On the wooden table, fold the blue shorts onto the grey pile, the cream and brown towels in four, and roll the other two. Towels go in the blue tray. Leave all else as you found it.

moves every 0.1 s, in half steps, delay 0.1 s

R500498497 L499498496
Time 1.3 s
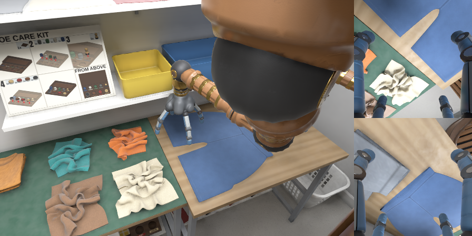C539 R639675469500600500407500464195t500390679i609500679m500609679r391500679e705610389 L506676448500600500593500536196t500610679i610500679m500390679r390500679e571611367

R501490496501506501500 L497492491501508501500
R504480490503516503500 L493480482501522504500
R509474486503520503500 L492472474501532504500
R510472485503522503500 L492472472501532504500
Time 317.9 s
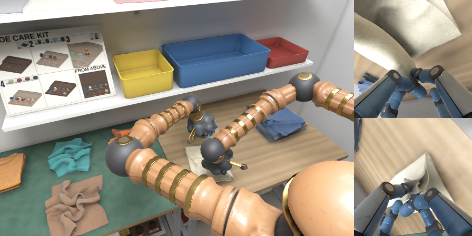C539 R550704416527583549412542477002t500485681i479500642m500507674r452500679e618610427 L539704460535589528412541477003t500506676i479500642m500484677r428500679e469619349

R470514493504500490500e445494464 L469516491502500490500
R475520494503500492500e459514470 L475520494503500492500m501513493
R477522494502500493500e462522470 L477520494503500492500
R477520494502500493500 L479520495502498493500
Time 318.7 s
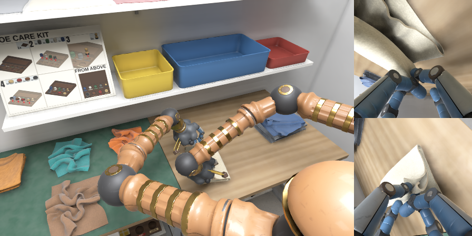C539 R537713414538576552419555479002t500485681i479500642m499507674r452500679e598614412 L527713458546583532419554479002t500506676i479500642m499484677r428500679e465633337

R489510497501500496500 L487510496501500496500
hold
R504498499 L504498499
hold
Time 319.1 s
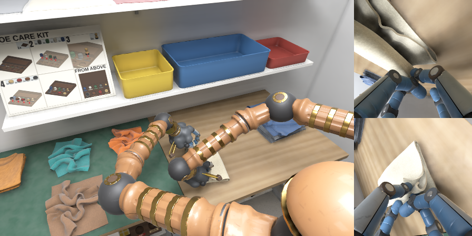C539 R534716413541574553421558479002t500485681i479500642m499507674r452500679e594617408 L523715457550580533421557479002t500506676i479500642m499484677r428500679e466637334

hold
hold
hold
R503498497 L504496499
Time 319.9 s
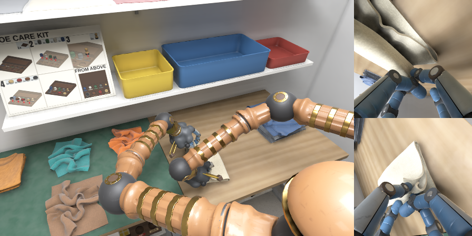C539 R535716413541574553421558479002t500485681i479500642m499507674r452500679e594617408 L524715457549581533421557479002t500506676i479500642m499484677r428500679e466637335

R497508497 L494508497
R493518496 L489518494
R490522496 L487520493e504512501
R492520494 L487518496e504508501
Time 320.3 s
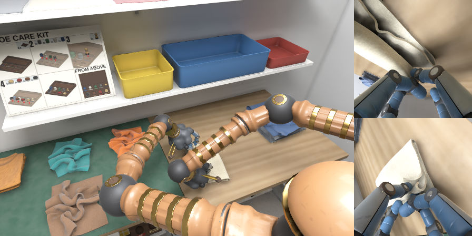C539 R533718413541574553421558479002t500485681i479500642m499507674r452500679e593619407 L522718457549581533421557479002t500506676i479500642m499484677r428500679e466639334

R497512497 L494510497
L500502497
hold
hold
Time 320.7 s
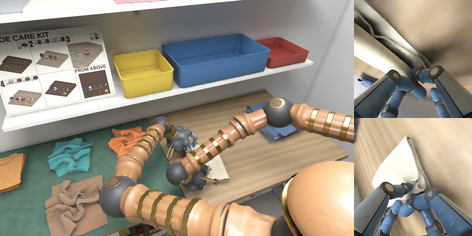C539 R532721412541574553421558479002t500485681i479500642m499507674r452500679e592621405 L520720456549581533421557479002t500506676i479500642m499484677r428500679e466639333

Lt500506499m501501501
Lt500509500
Lt500509500m501501502
Lt500511500
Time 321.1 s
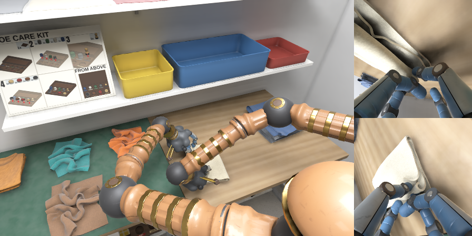C539 R532721412541574553421558479002t500485681i479500642m499507674r452500679e592621405 L520720456549581533421557479008t500512675i479500642m500485678r428500679e466639333

Lt500513501
Lt500515503
Lt500514503
hold
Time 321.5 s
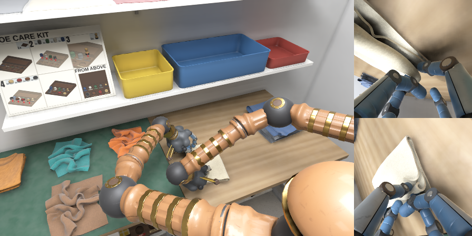C539 R532721412541574553421558479002t500485681i479500642m499507674r452500679e592621405 L520720456549581533421557479024t500528677i479500642m500485679r428500679e466639333

hold
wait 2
Rt500502498m501507501
Rt500501498
Rm500507501
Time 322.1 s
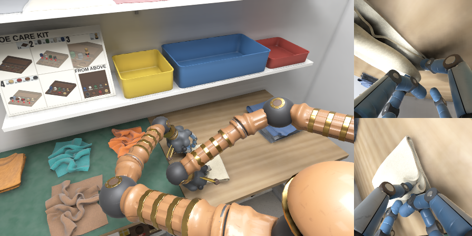C539 R532721412541574553421558479005t500485680i479500642m500510674r452500679e592621405 L520720456549581533421557479030t500534678i479500642m500485679r428500679e466639333

Rm500507501
Rm500507500
Rm500507501
Rm500509502
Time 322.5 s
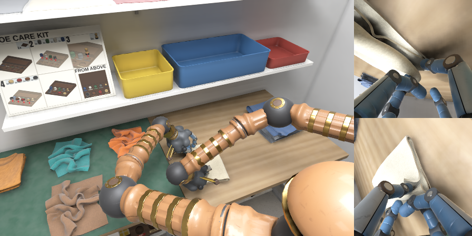C539 R532721412541574553421558479012t500486679i479500642m500518675r452500679e592621405 L520720456549581533421557479030t500534678i479500642m500485679r428500679e466639333

Rm500510503
Rt500499500m500510502
Rm500510502
hold
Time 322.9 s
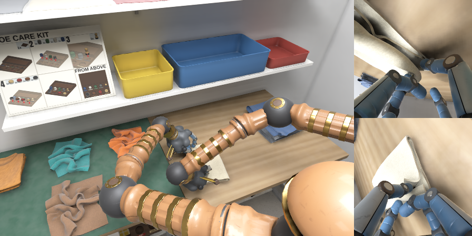C539 R532721412541574553421558479024t500486679i479500642m500529678r452500679e592621405 L520720456549581533421557479030t500534678i479500642m500485679r428500679e466639333

hold
Rt500498501m500500501
Rt500490499m500499500
hold
Rt500490499
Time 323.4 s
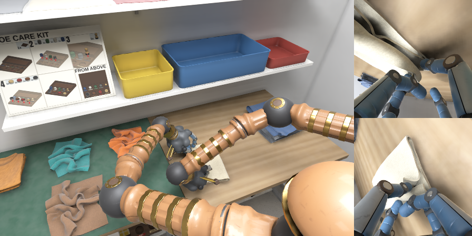C539 R532721412541574553421558479031t500482679i479500642m500533679r452500679e592621405 L520720456549581533421557479030t500534678i479500642m500485679r428500679e466639333

Rt500490498
Rt500488499
Rt500486501
Rt500482502
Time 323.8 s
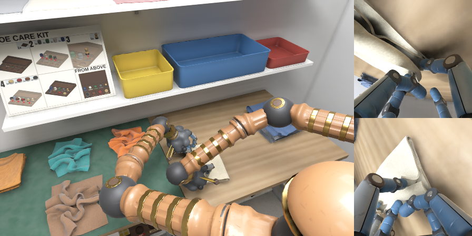C539 R532721412541574553421558479044t500468676i479500642m500532679r452500679e592621405 L520720456549581533421557479030t500534678i479500642m500485679r428500679e466639333

Rt500482502
Rt500482501
hold
hold
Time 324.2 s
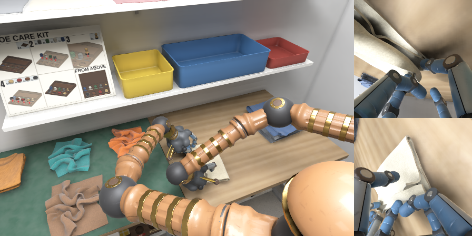C539 R532721412541574553421558479066t500446679i479500642m500532679r452500679e592621405 L520720456549581533421557479030t500534678i479500642m500485679r428500679e466639333

hold
R504498499497500511500 L504498499497500508500
R506498500494500523500e535486539 L504498499497500517500
R508498503494500525500 L506498500497500520500
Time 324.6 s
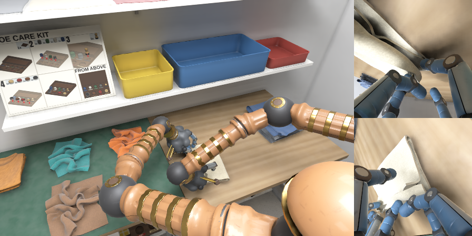C539 R532721412538576552419555479072t500440679i479500642m500532679r452500679e594621407 L520721456547582532419555479030t500534678i479500642m500485679r428500679e466638334

R508498500494500525500 L506498500494500520500
R506498500493500524500 L504498499494500520500
R506498500493500524500 L504500499494500520500e509462535
R507502502494500525500 L504500499494500520500
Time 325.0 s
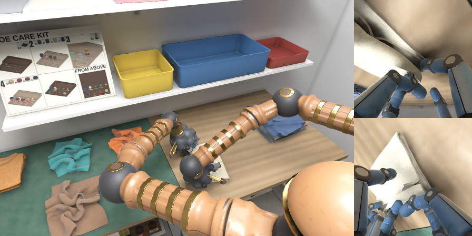C539 R532721412523584549410537477072t500440679i479500642m500532679r452500679e603618416 L520721456535589529412542477030t500535678i479500642m500485679r428500679e466630339

R510504504493500527500e552498536 L506498500495500521500
R510504504491500525500 L508500500495500521500
R510502504493500524500 L508500500495500521500
R510504504494500525500 L507500502495500521500
